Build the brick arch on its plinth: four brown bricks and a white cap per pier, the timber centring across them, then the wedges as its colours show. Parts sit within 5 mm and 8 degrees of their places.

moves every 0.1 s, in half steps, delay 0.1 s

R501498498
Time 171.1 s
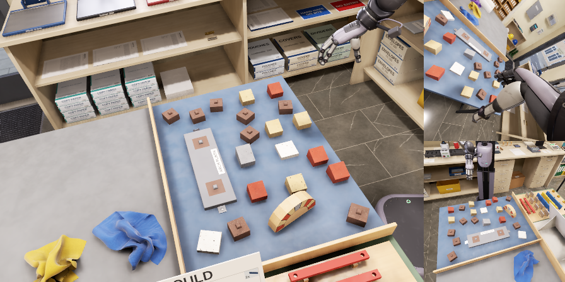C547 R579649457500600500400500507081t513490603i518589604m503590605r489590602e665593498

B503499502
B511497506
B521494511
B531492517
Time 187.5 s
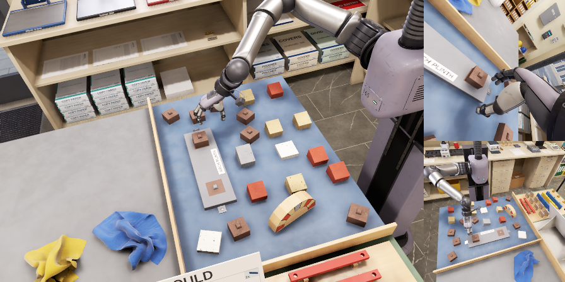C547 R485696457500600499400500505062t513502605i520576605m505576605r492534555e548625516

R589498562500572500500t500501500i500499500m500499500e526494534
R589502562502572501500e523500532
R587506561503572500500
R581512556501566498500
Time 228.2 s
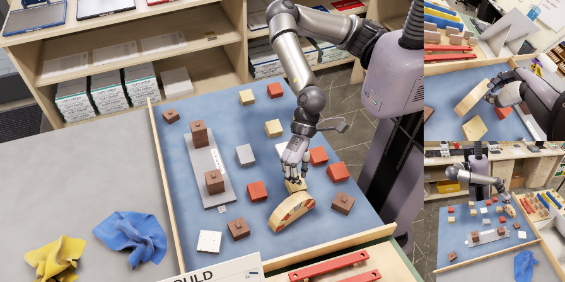C547 R541684381518596481427500432007t513530604i520550606m505549605r492534556e539622478

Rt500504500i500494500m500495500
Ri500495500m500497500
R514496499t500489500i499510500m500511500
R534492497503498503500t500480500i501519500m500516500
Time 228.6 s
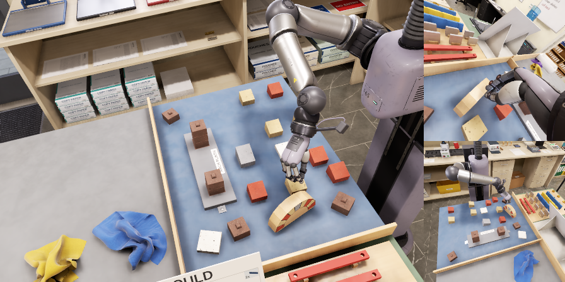C547 R541684381518597481427500432000t513533604i520545606m505545605r492534556e539622478

R562500494508492506500t500473500i501527499m500525500
R590518491513486513500t500479500i500520500m500521500
R608540490516482518500i499512500e517486429
R617556490519480521500i499505500e522494410
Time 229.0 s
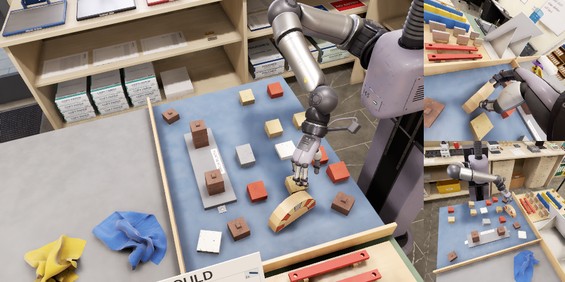C547 R552685380514598487430500428053t513506605i521572606m505572606r492534556e541618470

R610562489518480520500e524502404
R594560492516482518500e528506409
R569552494511488514500
R547544497507492511500
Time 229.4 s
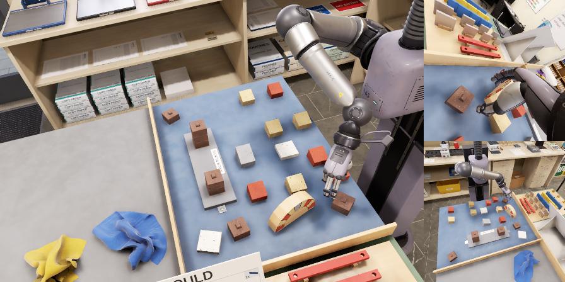C547 R569696379503600498438500421059t513503605i520575606m505575605r492534556e546619455

R527532499
R513520500
R506510499
hold
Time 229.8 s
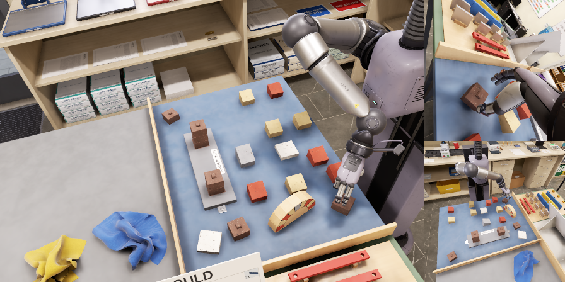C547 R573701379500600500440500420060t513503605i520575606m505575605r492534556e547620451

hold
hold
R500526500
R500550500501500498500
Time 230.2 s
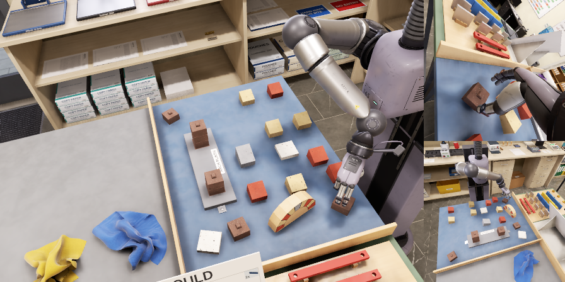C547 R573702379500600500440500420060t513503605i520575606m505575605r492534556e547621450

R500564500
R500560500t500504500i500498500m500496500
R500544500t500511500i500490500m500488500
R500528500t500511500m500488500
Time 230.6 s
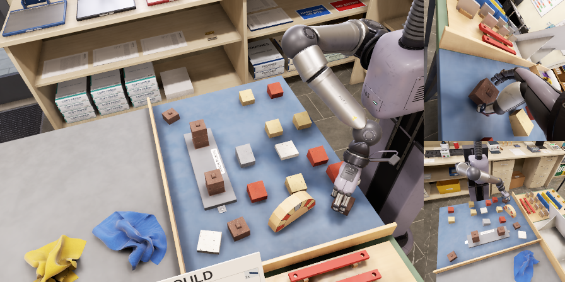C547 R573712379501600500441501420051t513507605i520572606m505571605r492534556e546627447

R500514500t500511500i500490500m500488500
Rt500500499i500500499m500499500
Rt500509499i499498499m500497499r500500499
Rt501518497i499494499m500493497r500500497
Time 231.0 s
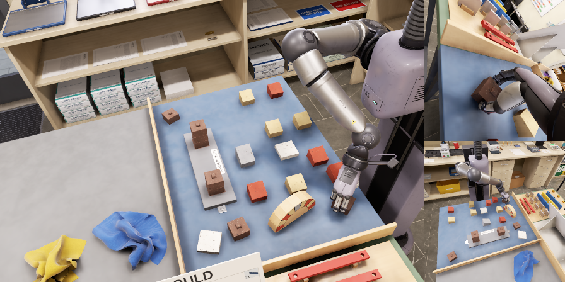C547 R573714379501600500440501420045t513509604i520567605m505566606r492534555e546628446

Rt501523496i499491499m500490497
Rr500500497
Rt501522496i499489499m499488497r500500498
Rr500500498
Rr500500498
hold
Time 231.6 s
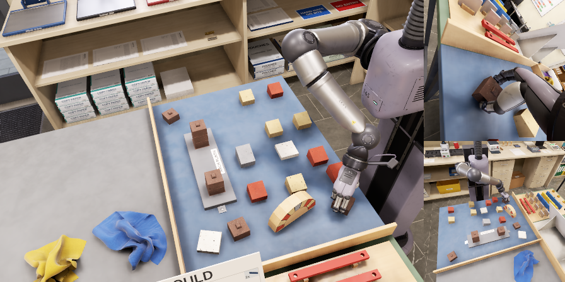C547 R573714379501600500440501420043t512511604i520566605m505566605r492534550e546628446

Rr500500498
hold
R501490498
R501470498r499501499
R494438501500502500500
R481404505500506500500e500446544
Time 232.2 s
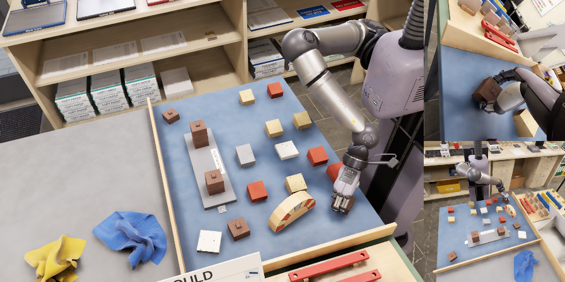C547 R573710379501600500440501420043t512511604i520566605m505566605r491535548e546625448

R456386510500514500500r500501499e496440561
R423388515500520500500e493446575
R394406522500526500500e491458581
R373428526500528500500e488474578
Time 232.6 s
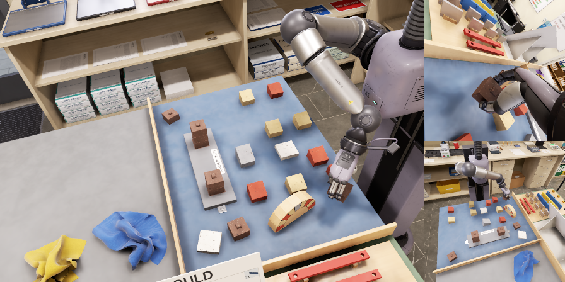C547 R562692381501600500432501427043t512511604i520566605m505566605r491536547e545616460

R362448530500530500500e486488574
R357462530500530500500e486500561
R354476530502530501500e486508548
R353484532502530501500e487514538
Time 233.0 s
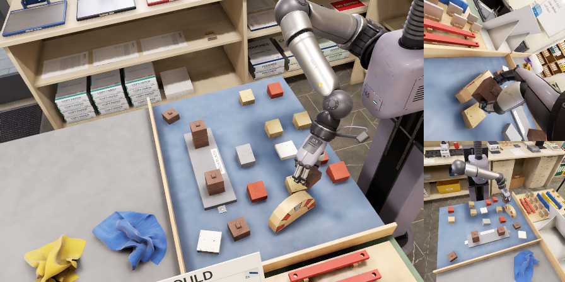C547 R541685385501600500422501438043t512511604i520566605m505566605r491536547e543615471

R351492531502530501500e486520530
R351498531499532502500e486524517
R351504531499532502500e485528509
R353508532500530503500e486532499
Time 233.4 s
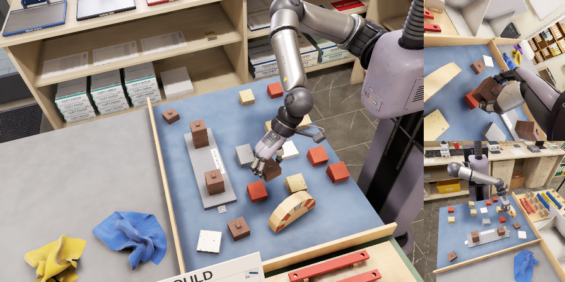C547 R512684391501600500411501455043t512511604i520566605m505566605r491536547e540619475

R359512530502528501500e485540490
R369516527502526501500
R393520524500520500500
R421522518499512502500
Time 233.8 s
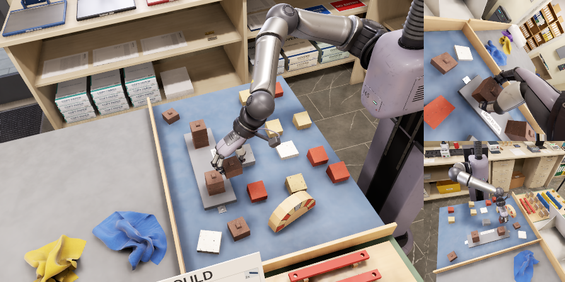C547 R491686396501600501405502468043t512511604i520566605m505566605r491536547e538626472

R453520510499506502500
R475514505
R492508501
hold
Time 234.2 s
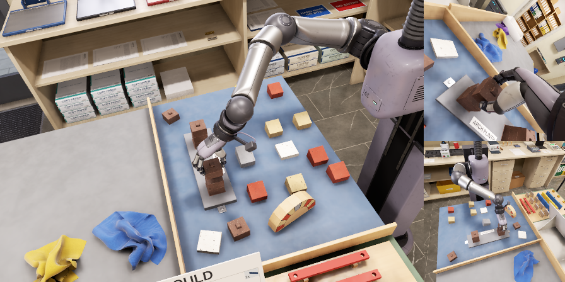C547 R482690398501600500404501472043t512511604i520566605m505566605r491536547e537629471

hold
hold
hold
R503498500
hold
R504498498
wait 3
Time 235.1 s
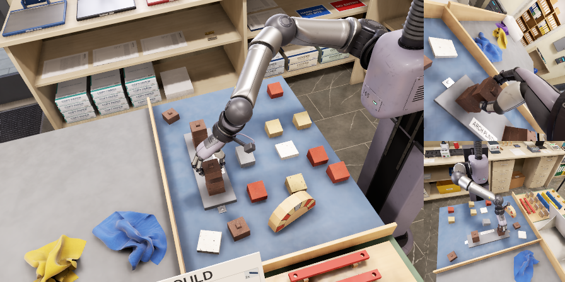C547 R482690398501600500404501472043t512511604i520566605m505566605r491536547e537629471

R504510501
R506524502500502503500
R506530502
R504524501
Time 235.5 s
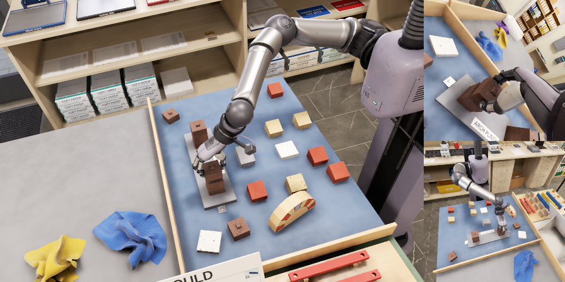C547 R482694398500600500404500473043t512511604i520566605m505566605r491536547e537630470

R504516501
R503508500
hold
hold
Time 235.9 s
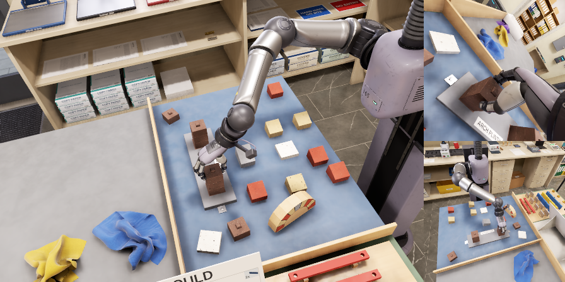C547 R482696398500600500404500473043t512511604i520566605m505566605r491536547e537631470

Rt501517497i500492499m500491498
Rt500506500i500497500m500497500
R503496500t500499500i500501500m500501500
R503492500t500498500i500502500m500502500
R503474500t500497500i500503500m500503500
R500452503t500496500i500504500m500504500e502484510
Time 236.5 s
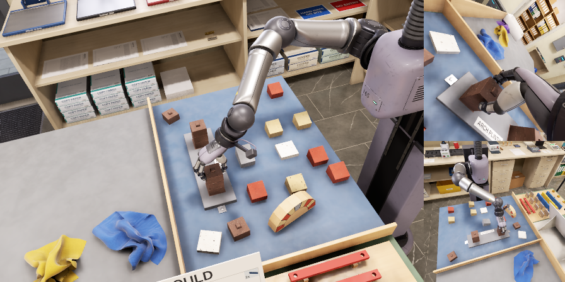C547 R482695398500600500404500473048t512508604i520569606m505568605r491536547e537630470

R491428521t500494500i500507500m500507500r500499504e504476527
R479418548503498500500r500498505
R460428584509494502500t500498500r500498505
R449450610515488504500i500501500r500499504
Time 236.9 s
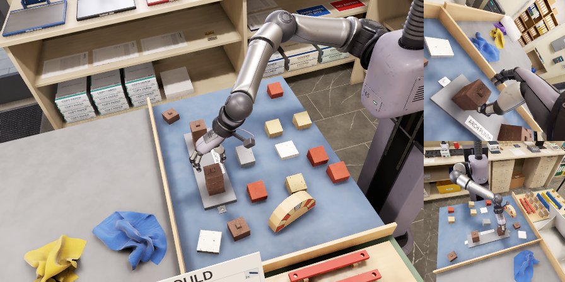C547 R480684403500600501404500472059t512503604i520575606m505575606r491534551e538625477

R440474627521484506500r500500503e501498575
R437490632524484509500
R437502634524482509500
R437510634525482510500r500500501
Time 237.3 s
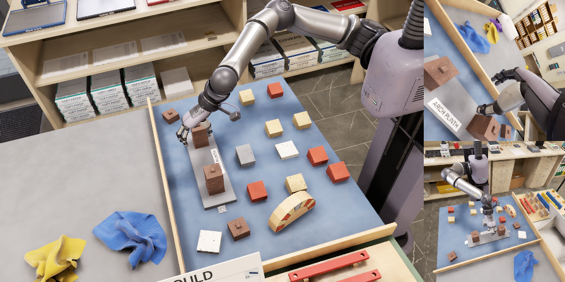C547 R469680425495599512407500464060t512503604i520575606m505575605r491534555e538625489

R438514633524482512500e505518561
R439520631524482512500e504524555
R439528631524482512500e504530552
R439532631524482512500e505530545
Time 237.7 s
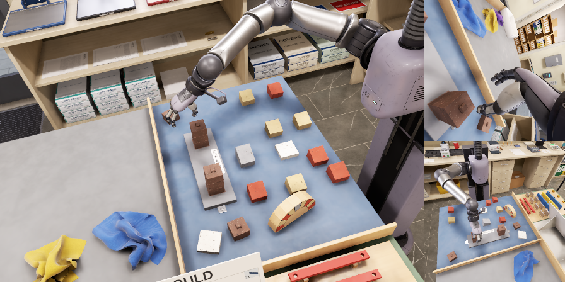C547 R457683451486595526412500453060t512503604i520575606m505575605r491534556e539629499

R439540628524482515500e503538541
R442546625521482515500
R449556613520484514500
R456560598518486512500
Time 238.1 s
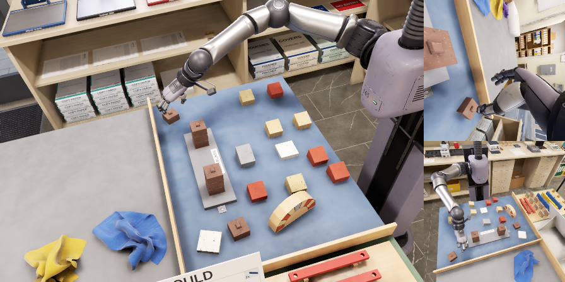C547 R446691473475590536417500444060t512503604i520575606m505575605r491534556e539635505

R469556570514490509500
R480548543508494506500
R492534522
R498520509
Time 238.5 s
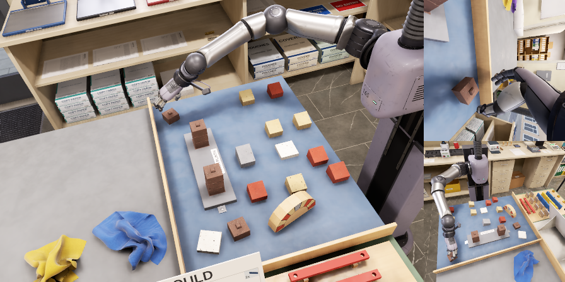C547 R441700483470587540420500440060t512503604i520575606m505575605r491534556e539641506

R502508501
hold
hold
hold
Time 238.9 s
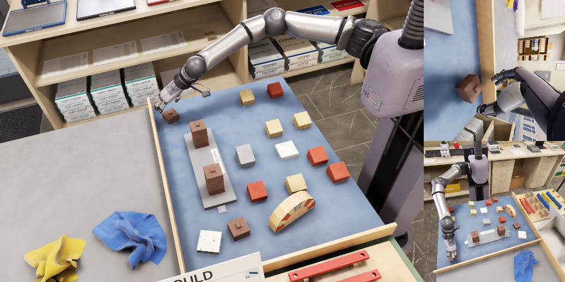C547 R441701483470587540420500440060t512503604i520575606m505575605r491534556e539641506

hold
hold
R503496497
hold
hold
R501496498
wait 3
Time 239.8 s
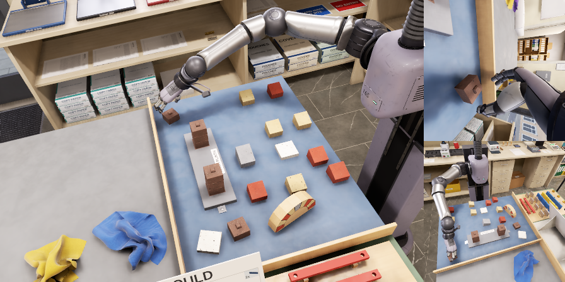C547 R441701483470587540420500440060t512503604i520575606m505575605r491534556e539641506

R503514497
R501532496
R500550497
R501556498
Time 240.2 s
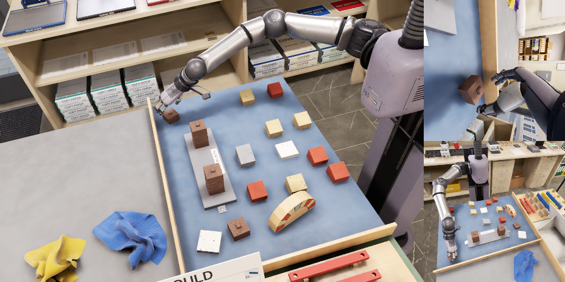C547 R441706483470587540420500440060t512503604i520575606m505575605r491534556e538643504

R503550500
R503538500t501504500i500497500m500496500
R501522498t501512500i500489500m500488500
R501512498t500512500m500488500
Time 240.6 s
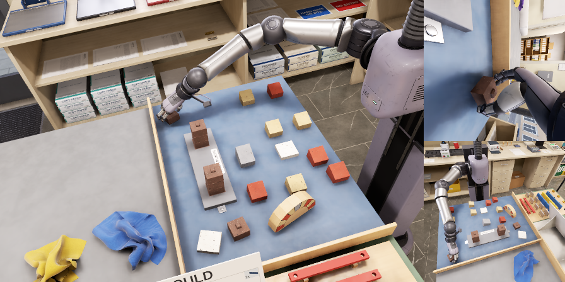C547 R441713483470587540420500440051t513507605i520571606m505571606r491534556e537647502

Rt500511500i500489500m500488500
Rt500502500i500499500m500498499
Rt502512499i499497499m500495498r500500498
Rt502521497i499493499m500492497
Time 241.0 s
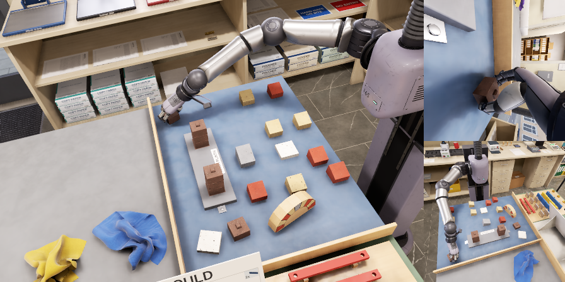C547 R441714483470586540420500440044t512510605i520566605m505566605r491534555e537648502

Rt503523495i499491498m500490497r500500497
Rt503523495i499489498m500488497
Rr500500498
Rt502522496r500500498
Rr500500498
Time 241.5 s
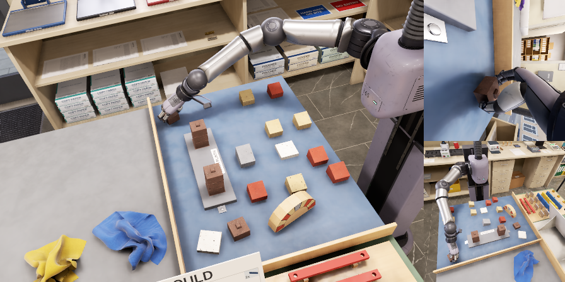C547 R441714483470587540420500440043t513511604i519566605m505566605r491534550e537648502

hold
Rr500501498
R503496500
R503482500e501496508
R505462494r500501498e506486515
R519430477500504500500
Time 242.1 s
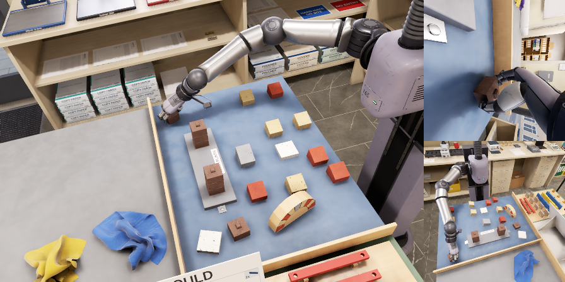C547 R441712483470587540420500440043t513511604i519566605m505566605r491535548e537647503

R535408454500510500500
R552396434500520500500
R562398421500526500500
R568402414502528501500e509434486
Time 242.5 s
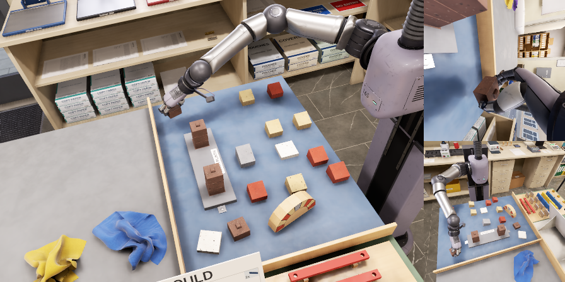C547 R449694471475587543414500449043t513511604i519566605m505566605r491535547e539635505

R573408410502530501500
R576414404500530500500
R577426403500528500500
R574448406500526500500
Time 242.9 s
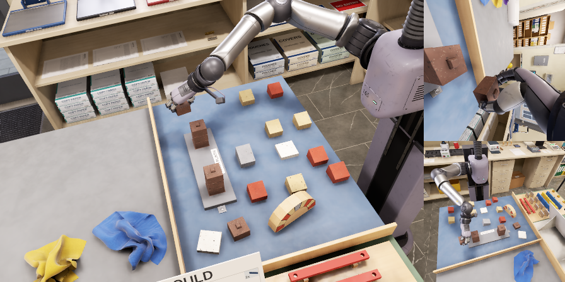C547 R462681456482587547406500465043t513511604i519566605m505566605r491535547e540625499

R568474416500522500500e497474446
R549502440501516498500e493496458
R530520463501510498500t500523496i500489499r500501500
R515522481
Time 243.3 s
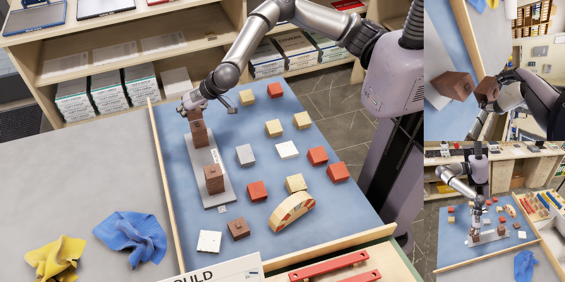C547 R469680446487586549404500473043t513511604i520566605m505566605r491536547e540622492

R506516492
R504508498
hold
hold
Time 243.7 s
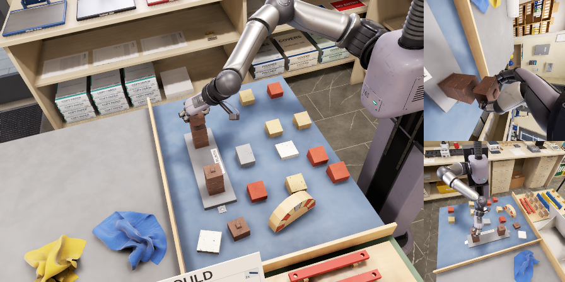C547 R470683446487586549404501474043t513511605i520566606m505566605r491536547e539623491

hold
R501512498499502502500
R501526498
R501532498499502502500
R503526497
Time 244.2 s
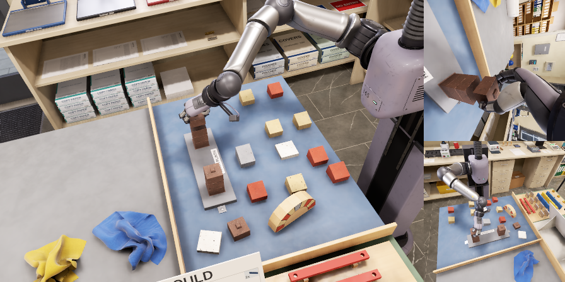C547 R470686446487587548403500475043t513511605i520566606m505566605r491536547e539624490

R503518497
hold
R503502500
hold
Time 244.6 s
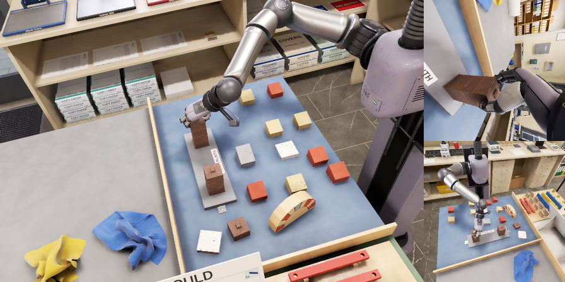C547 R470689446487587548403500475043t512511605i520566606m505566605r491536547e538625490

hold
Rt502517497i499492499m500491498
Rt501506500i500497500m500497500
R503498500t500499500i500501500m500501500
R501494498t500498500i500502500m500502500
R503478500t500497500i500503500m500503500
R501458498t500496500i500504500m500504500
R503424500t500494500i500507500m500507500r500499504e511474509
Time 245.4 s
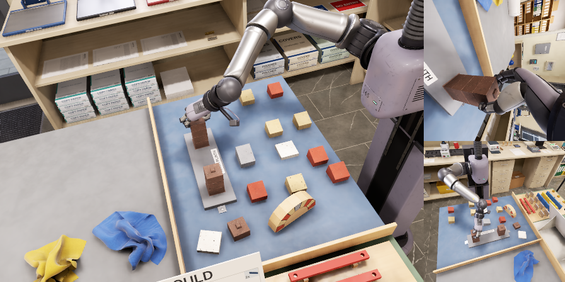C547 R470686446487587548403500475050t512507605i520570606m505570606r491536547e539624490

R503400500e515466510
R503392500r500499504e518462507
R504400498t501499500r500499504e516466503
R503422497r500499504
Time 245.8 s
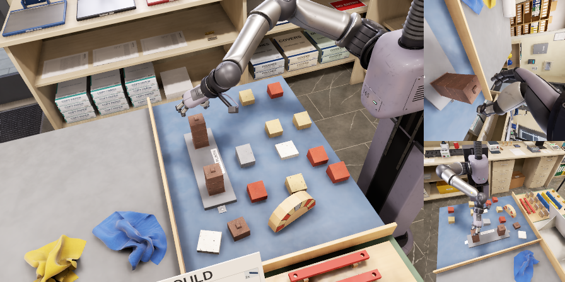C547 R470670446487587548403500475060t512503605i520575606m505576605r491535552e541618492

R503444497
R501466498
R501480498t500501500
hold
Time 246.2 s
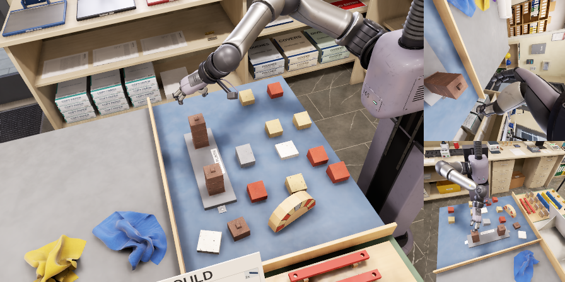C547 R470663446487587548403500475060t513503605i520575606m505576605r491534555e543616491

hold
hold
hold
R504498498 B500500503
B501500514
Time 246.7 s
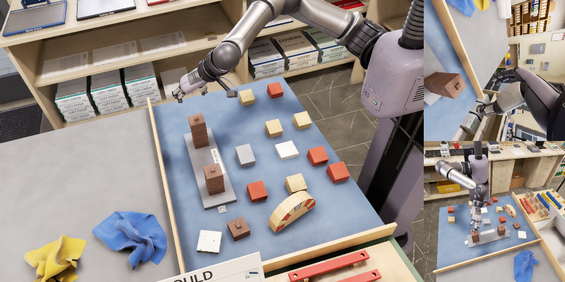C547 R470662446487587548403500475060t513503605i520575606m505576605r491534555e543615491

B503499528
B504499542
B505499553
B506499562
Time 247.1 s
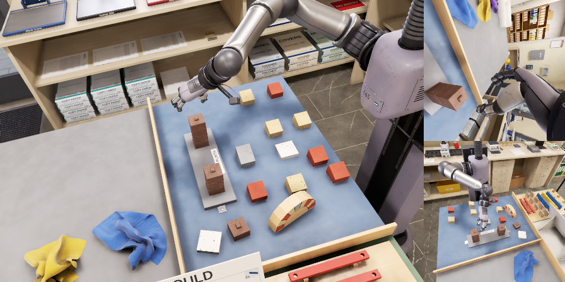C547 R470662426481587546407500463060t513503605i520575606m505576605r491534555e536615480

B506499569
R501498498 B506499572
B507498571
B507498567
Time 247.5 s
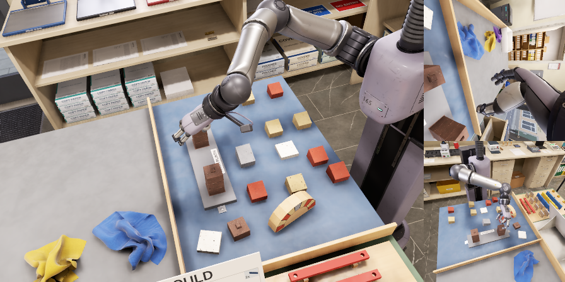C547 R474662396473587542416500446060t513503605i520575606m505576605r491534555e528615459

B506499561
B504499552
B503499541
B502500527
